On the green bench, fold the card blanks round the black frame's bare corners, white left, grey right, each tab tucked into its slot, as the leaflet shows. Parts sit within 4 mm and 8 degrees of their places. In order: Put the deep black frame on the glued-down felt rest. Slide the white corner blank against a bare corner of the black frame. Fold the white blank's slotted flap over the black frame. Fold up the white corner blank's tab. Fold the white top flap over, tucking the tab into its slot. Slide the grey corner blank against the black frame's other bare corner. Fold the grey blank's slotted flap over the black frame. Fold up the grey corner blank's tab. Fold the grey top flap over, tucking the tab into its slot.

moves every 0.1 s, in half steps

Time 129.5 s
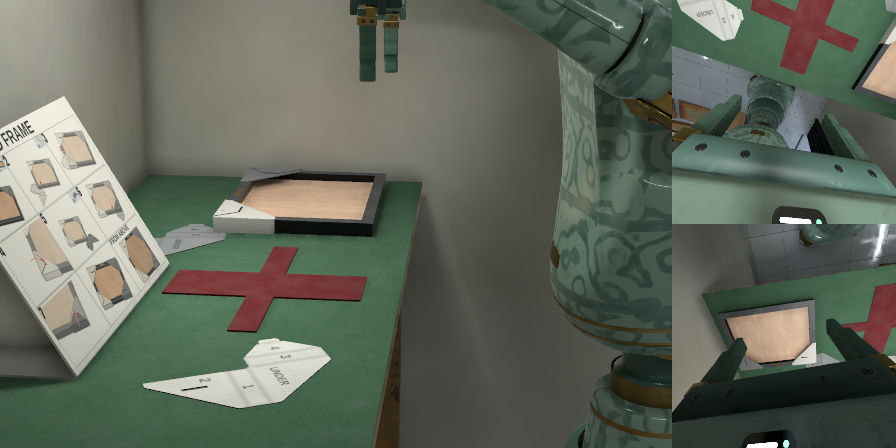C517 R525575724500600499497499400110e589540750 L512561628500600500502500600110e529512558

R501500498500500500460 L501500498500500500460
R490506490500506500460 L504514505500510500460
R474518477500516500462 L507536515500526500468
R453532463500528500500 L509566526500546500500
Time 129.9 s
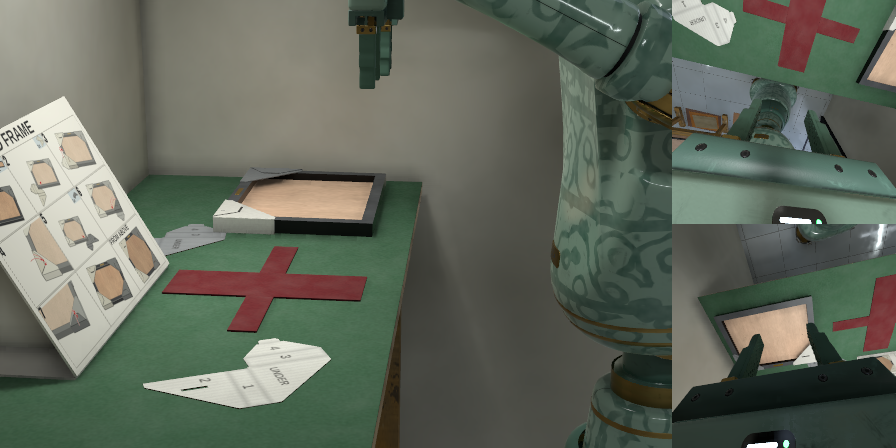C517 R521577720501600499488500401060e586538749 L513567630500600500516500599060e527516559

R434546447500540500500e436474480 L513594538500564500500
R424552438499546502500e418476470 L516608543502572501500
R423554435499546502500 L518610544502574501500
R423554435501546503500 L518608544502576501500
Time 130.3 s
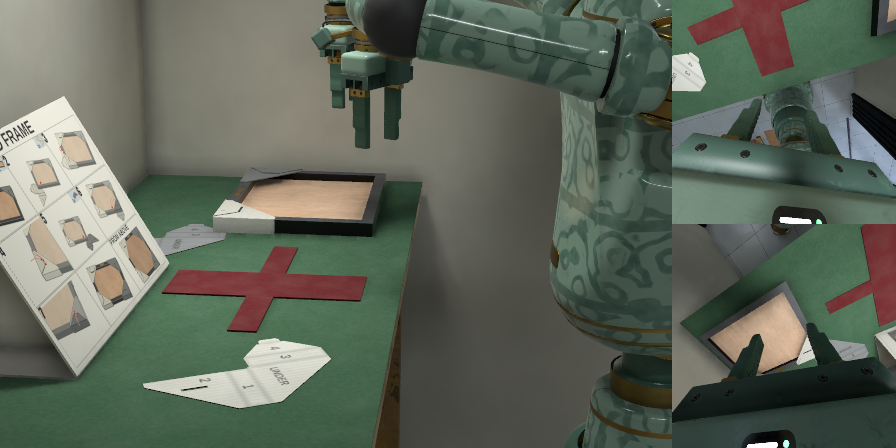C517 R504589707502600500455501411060e569532743 L516591640500600500566500575060e521536567

R423554435501548503500 L518608544502576501500
R423554435501548503500 L516610543502576501500e506612543
R422554437499546504500 L516610543502576501500e516610543
R423554435498546503500 L515596537502564501500e523590538
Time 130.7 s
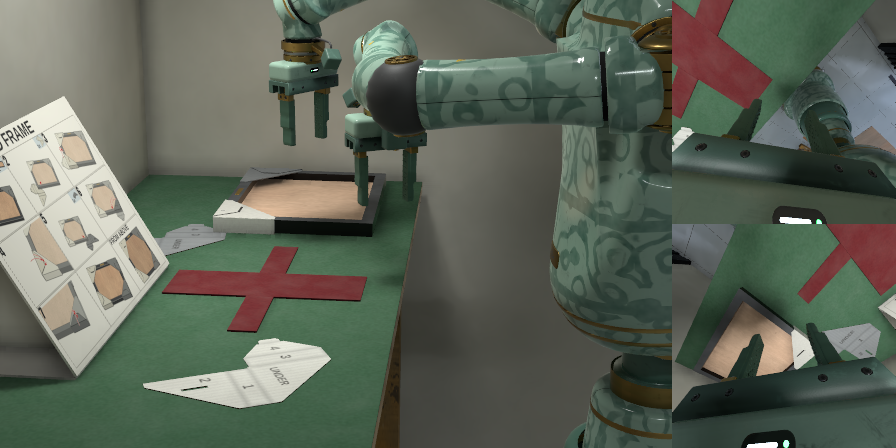C517 R487601693501600500427501432060e550531730 L519615649501600500596499527060e523560576

R423552435499548502500 L512572528501550503500e522564528
R423554435501548503500 L507542517501530503500e515538517
R422554434499548504500e431538416 L501516506502512501500
R422554434501548503500e439554412 L500502500
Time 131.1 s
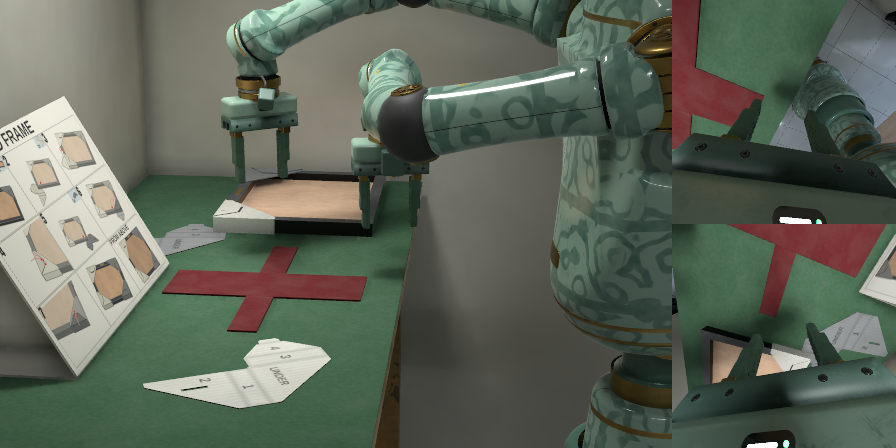C517 R470613679501600500407501463060e533536712 L520623652500600500600500508060e526569581

R423554435501546503500
R434548445501540503500
R449534458499532504500
R469520474499520504500
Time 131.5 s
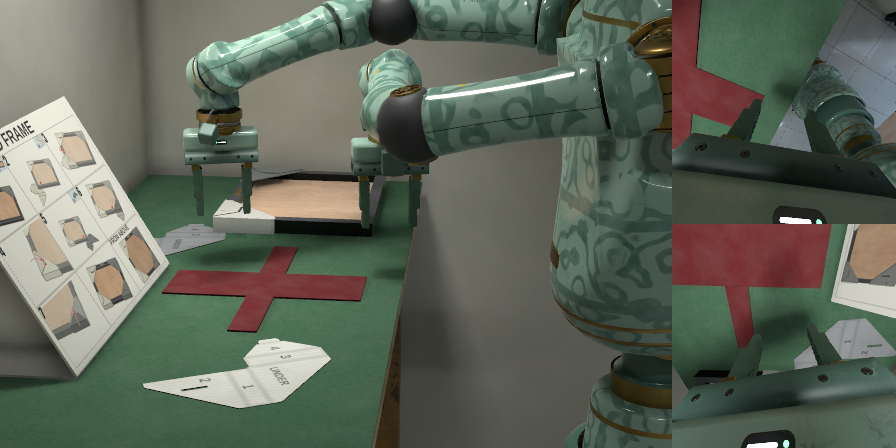C517 R457623668501600500401501490060e524549691 L520623652500600500600500508060e526569580

hold
R498500499
hold
R500498500500500500500
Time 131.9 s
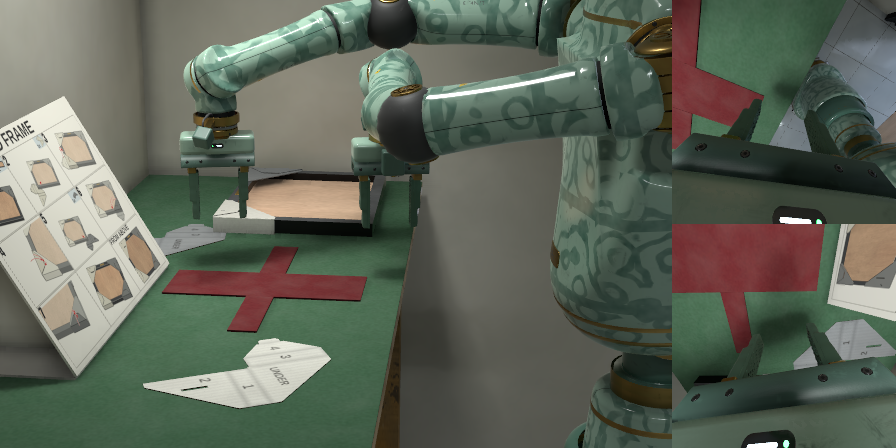C517 R456623668500600500400500491060e523550689 L520623652500600500600500508060e526569580

hold
R501498498 B500499500
B503493497
B506482491
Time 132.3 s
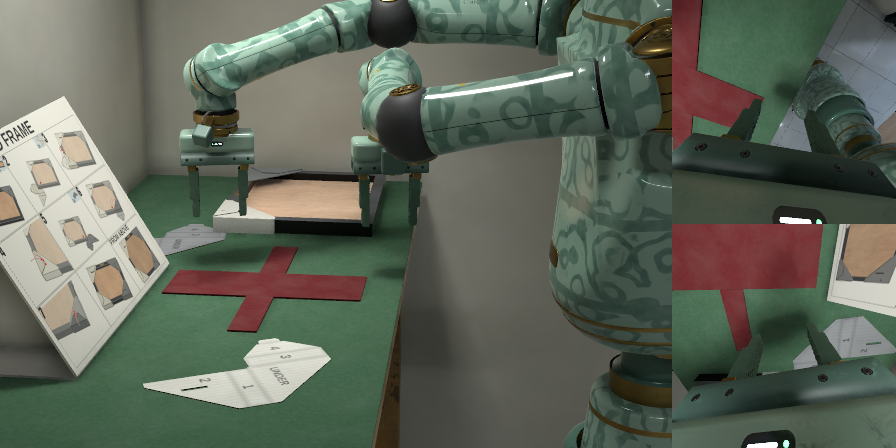C517 R456623670500600500400500492060e523550690 L520623655500600501600500508060e525569582

B510470486
B514460481
B516452477
B517446475
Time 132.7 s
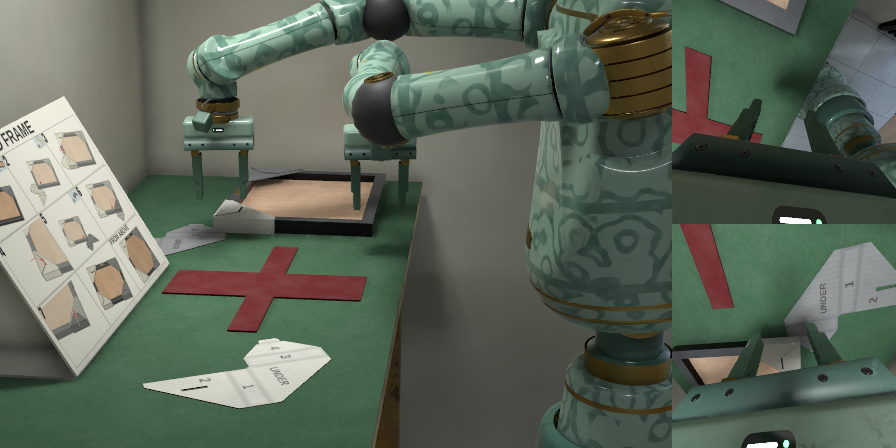C517 R454623696500600500400500497060e522550712 L517623676500600500600500502060e519569604

B519443473
L502500501 B519442472
B518443473
B517448476
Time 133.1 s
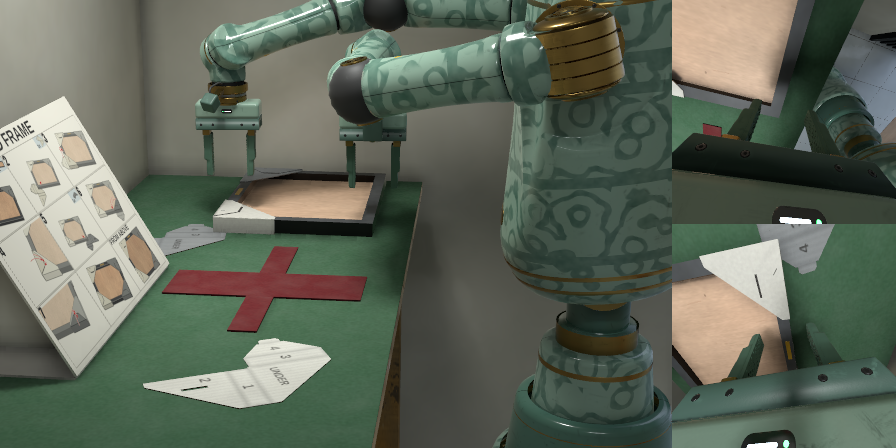C517 R455623739500600500400500506060e524550745 L516623714500600500600500493060e511569638

B515455479
B512464483
B509475489
B505487494
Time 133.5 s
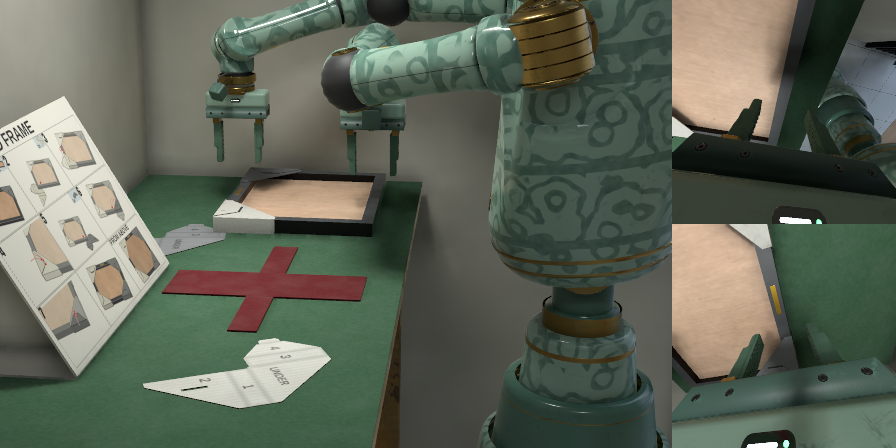C517 R457623760500600500401500511060e526550766 L516623733500600500599500489060e508569659

hold
hold
hold
hold
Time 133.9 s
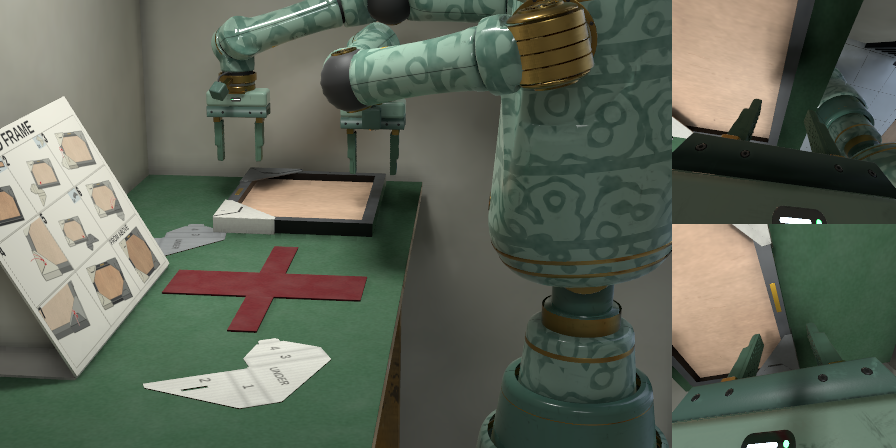C517 R457623760500600500401500511060e526550767 L517623732500600500599500489060e508569661

hold
hold
R501500498500500500490 L501500498500500500490
R504514501 L502512494
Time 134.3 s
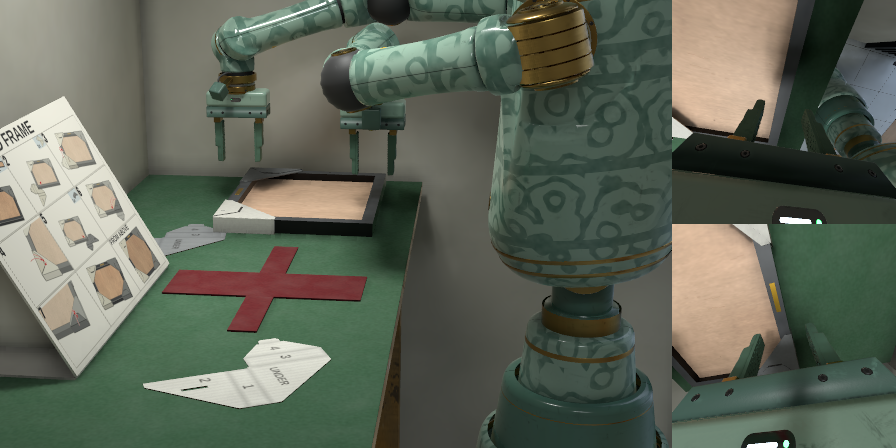C517 R457623760500600500401500511058e526550767 L516623732500600500599500489052e508569661

R506530502e504524508 L502528489
R508548503 L502544487
R506560502 L504554488
R504552501 L502548494
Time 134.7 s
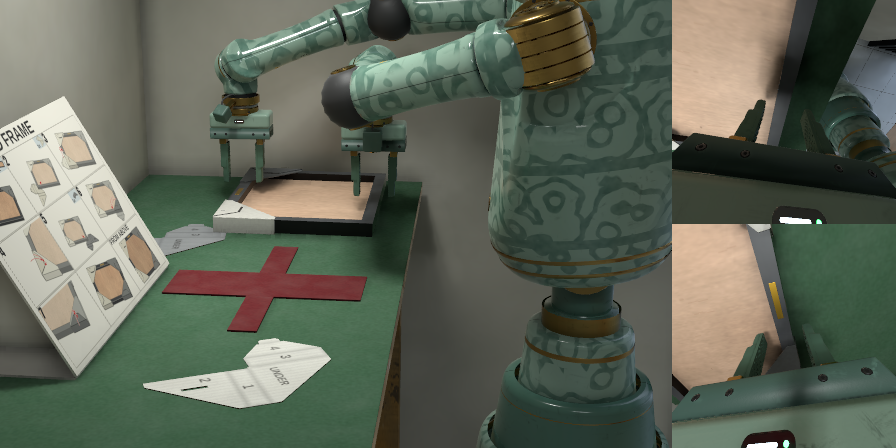C517 R458635761501600500401501511050e527557767 L517634730500600500599500489050e508575658

R503536499 L502536497
R501518498 L503518499
hold
hold
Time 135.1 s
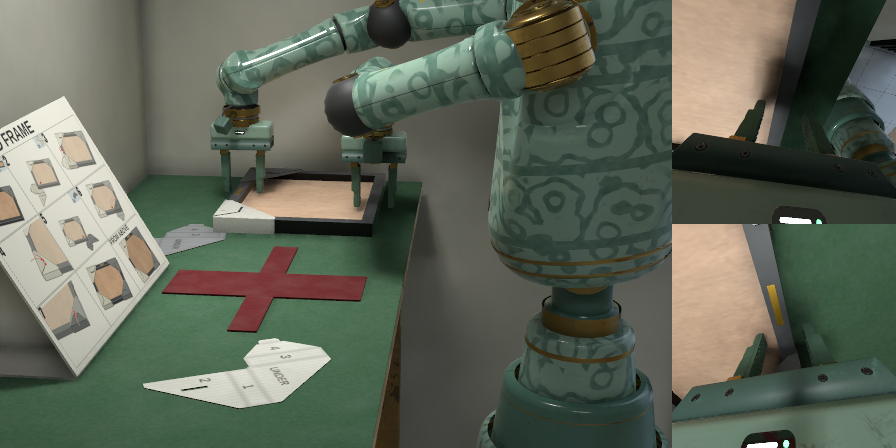C517 R458638761500600500401500511050e526561766 L517638730500600500599500489050e509578658

R502500501500500500460 L501500498500500500460
R502500501500500500460 L500500500500498500460
R501500498500502500465 L500498500500500500462
R500498500
hold
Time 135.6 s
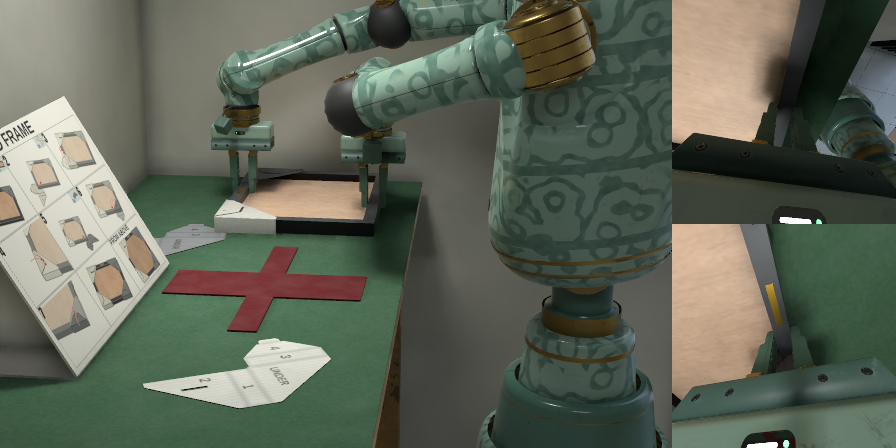C517 R458639761500600500401500511020e527561766 L517638729500600500599500489020e509578658

R500490500500500500500 L503490499
R500482500 L503482499
R500472500 L503474499
R500470500 L504472498
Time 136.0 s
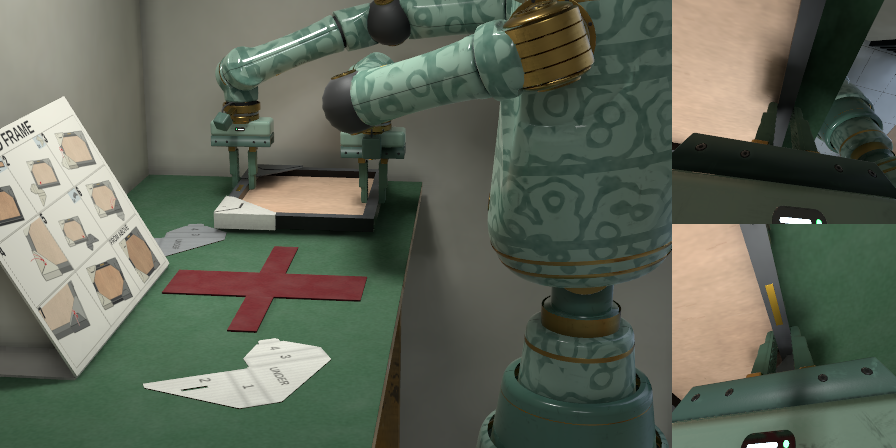C517 R459636761501600500401501511020e527559767 L517635729500600500599500489020e508576658

R500478500 L503482499
hold
L503496499
hold
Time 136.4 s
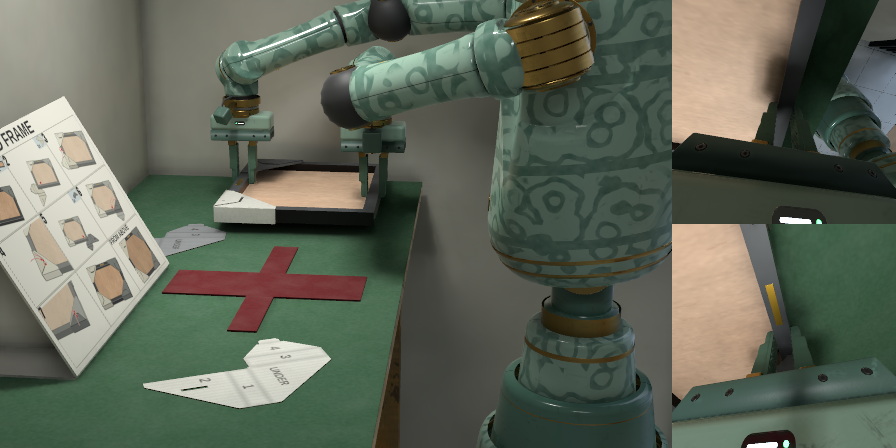C517 R459634761501600500401501511020e527558768 L517633730500600500599500489020e508575658

hold
B499506505
B497517513
B496528522
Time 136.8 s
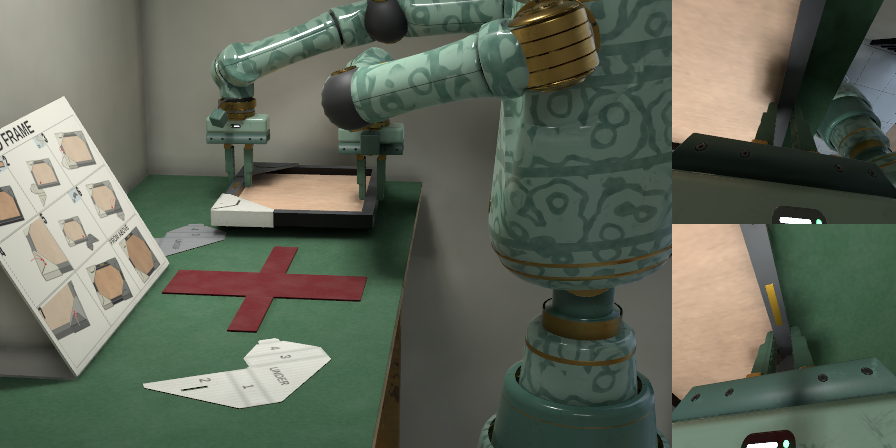C517 R456634753501600499400501509020e525558763 L515633723500600499600500492020e508575653

B494538530
B492545535
B491550539
B491552541
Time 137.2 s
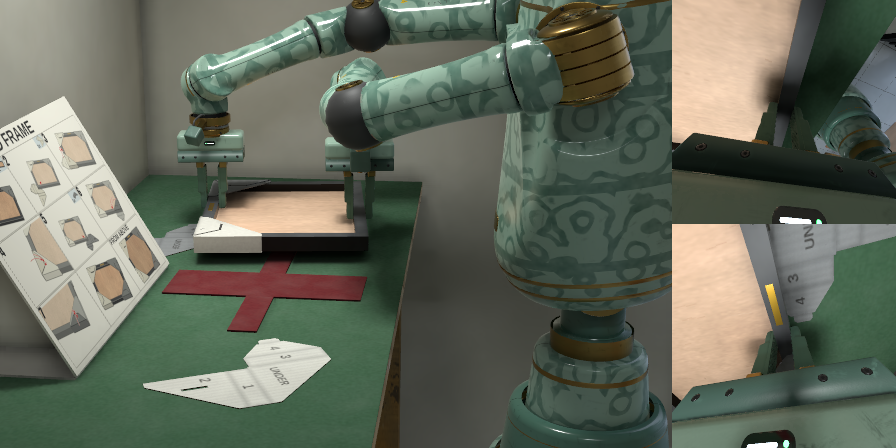C517 R447634714501600500400501497020e515558735 L509633691500600500600500503020e510575624

B491551540
B491547537
B493540531
B495531524
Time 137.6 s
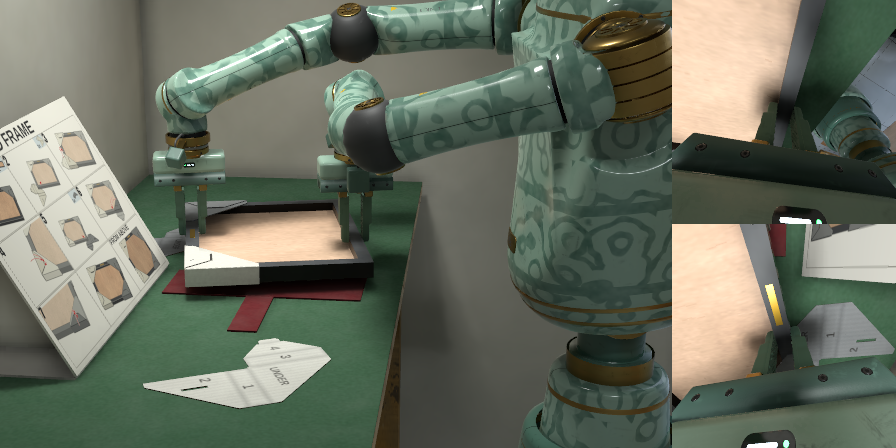C517 R444634678500600500401501487020e509558704 L508633662500600500599500514020e516575593

B497521516
hold
hold
hold
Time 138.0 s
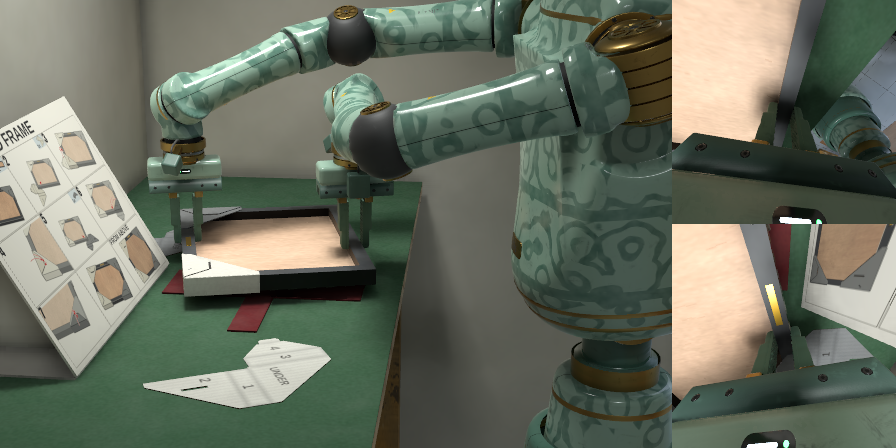C517 R443634672501600500401501485020e507557696 L507633657500600500599500515020e518575585

hold
hold
hold
hold
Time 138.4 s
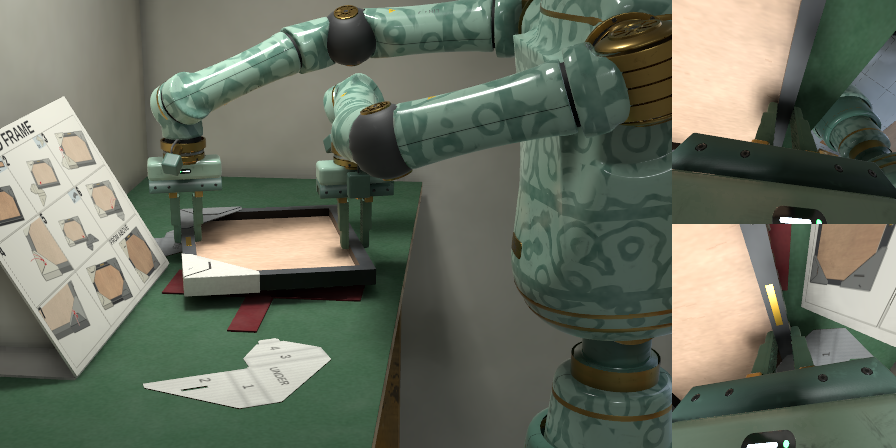C517 R443634672500600500401501485020e507557696 L507633657500600500599500516020e518575585

R502498489500506500500 L499498477500506500500
R504496476500512500500 L496498449500512500500
R506496463500518500500 L491500421500518500500
R507498454500524500500 L487500403500524500500
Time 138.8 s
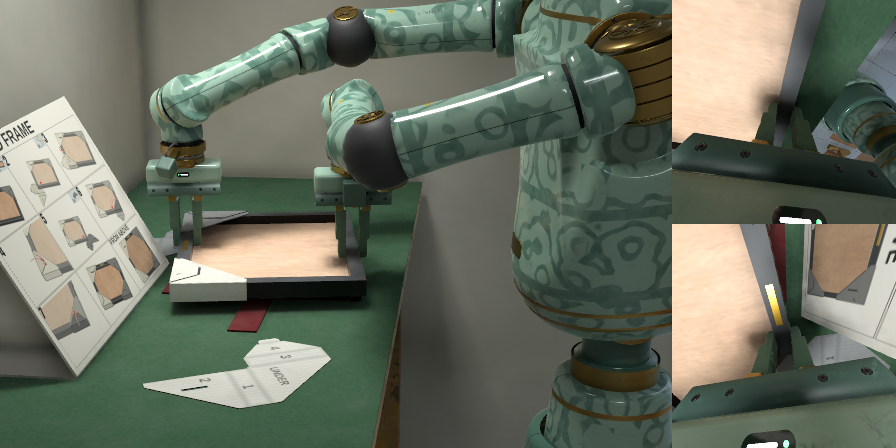C517 R444634666500600501400500497020e507557694 L506633644500600500600500504020e516576575

R511500452500526500500 L482502395500526500500
R512504450498524499500 L482506400500524500500
R511512459498514499500 L487514430497516501500
R508518471498504499500 L493520464
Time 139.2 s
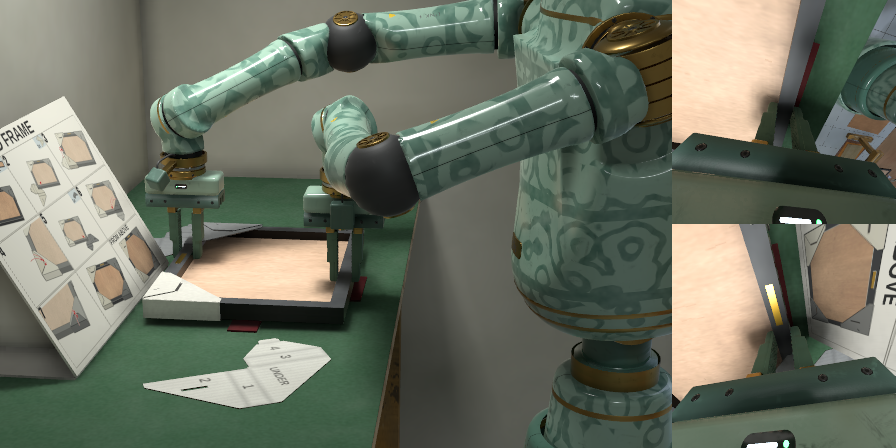C517 R445637657499600501401499511020e507559688 L504636626500600500599500489020e516578556

R507514486 L496514485
R506504495
R506498495498500499500
hold
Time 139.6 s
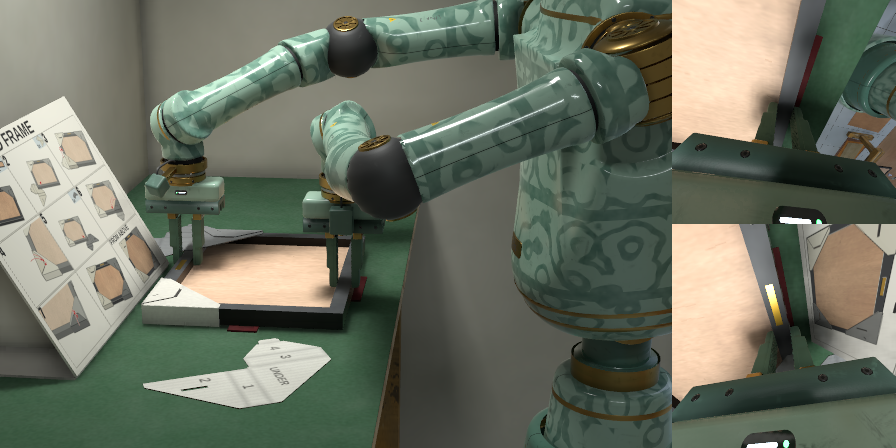C517 R445638657500600500401500512020e507560686 L504637625501600500599499489020e517579555

hold
R505498496
hold
R505500496
R505502496
hold
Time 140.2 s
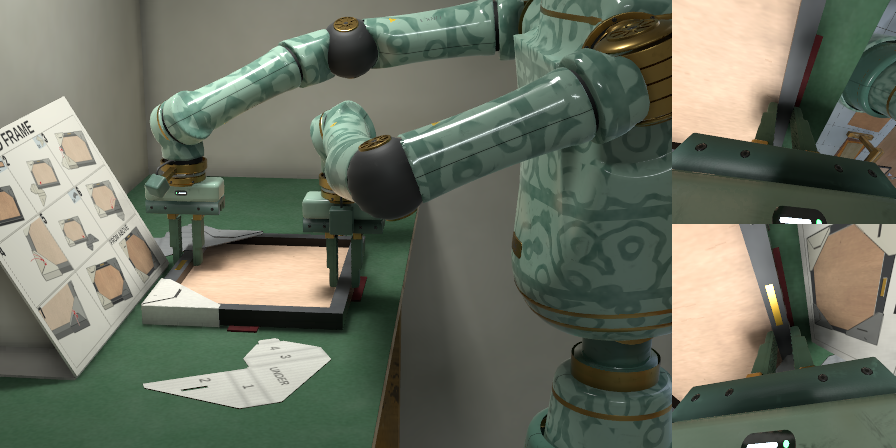C517 R445639657500600500401500512020e507561686 L504637625501600500599499489020e517579555

hold
R505500496 L496500499
R505498496498500499524 L496498499501500503530
hold
L498498499
R503498499
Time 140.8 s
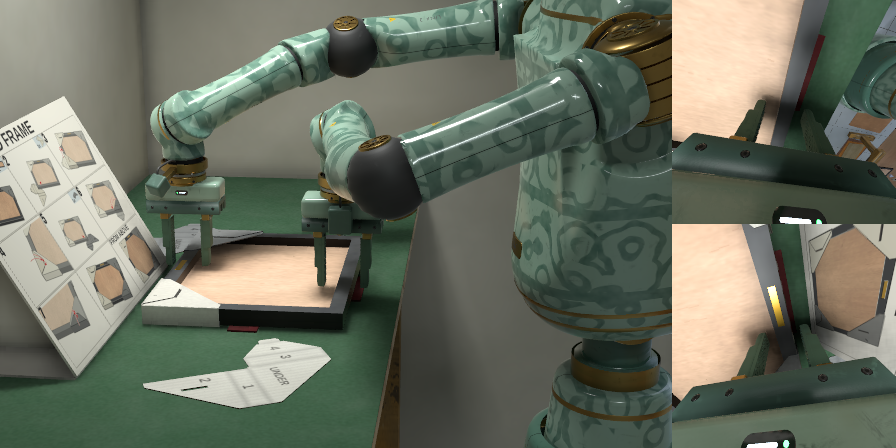C517 R445638656500600500401500512044e507560686 L503637625500600500599500489050e517579554

hold
R500496500 L500498500
R500494500 L502494501
R501488498 L502480501e498496499
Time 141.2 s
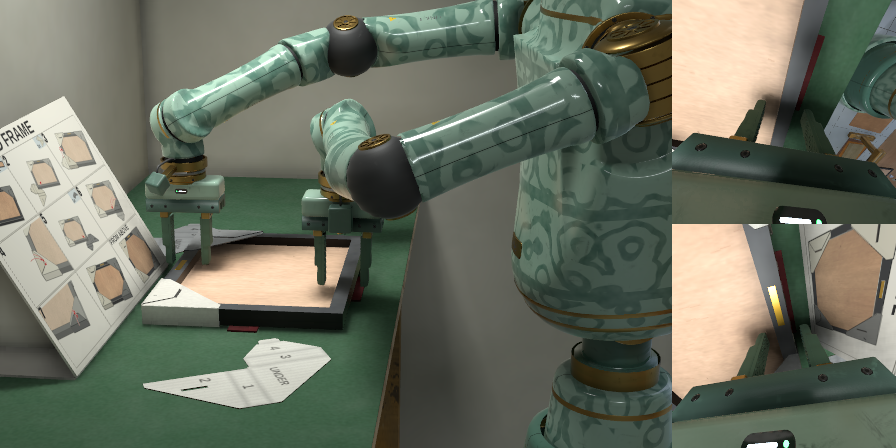C517 R445638656500600499401500512044e507560686 L503636625500600500599500489050e517578554

R503482499 L499468497500504500500
R502474501 L496454488500524500500
R502468501500496500500 L492446477500550500540
R503464502502486501500 L484458460500574500540
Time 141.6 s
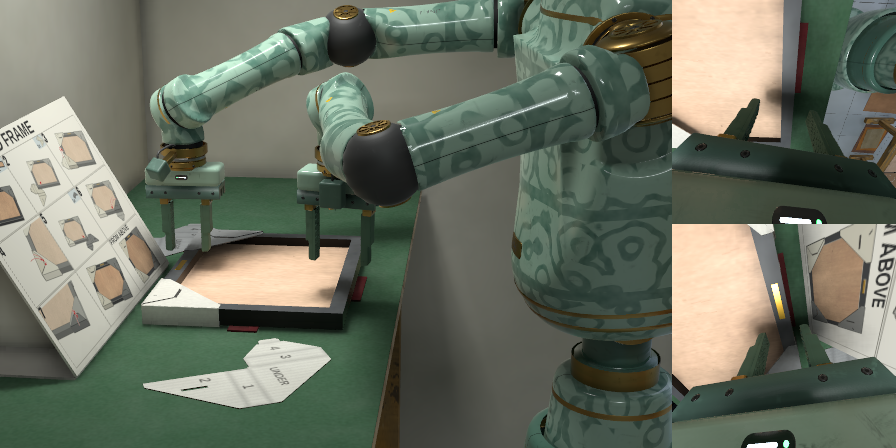C517 R445632656500600500400500509044e507557688 L502625621500600501593501462080e515574551

R508464503500470500500 L479474446500590500540
R512466504500442500500e501474523 L476488440500596500520e517520454
R517468507500418500460e502476528 L476496437499598502500e522528457
R522474510500408500460 L476498437499598502500e524526458
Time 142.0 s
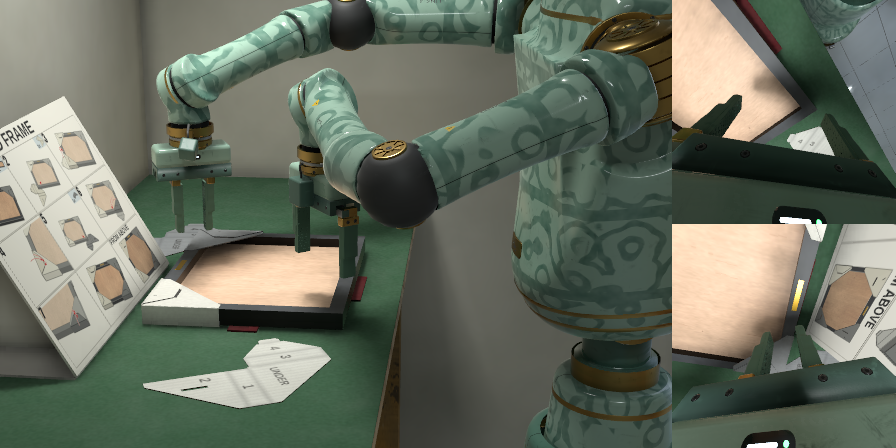C517 R448624657500600500408500461017e507551694 L496623608500600501543501410110e519577541

R528480512500406500468 L476498437499598502500e525522461
R531486512500406500500 L474498436499598502500e525522464
R533488513500406500500 L474498436499596502500e524522468
R533492513501406498500 L476498437499596502500e524522473
